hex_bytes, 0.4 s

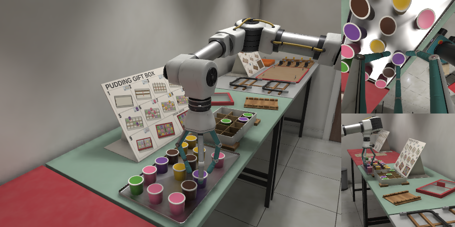R 67 436 622, 0 100 0, 84 0 -54, 52, tips 0 -32 199, 28 16 199, -28 16 199. Base. Camera 482, -1 37 93, 100 4 0

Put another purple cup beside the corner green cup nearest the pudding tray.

800800800800800800C3D8008508007CF7DC80082D7DC801800800800
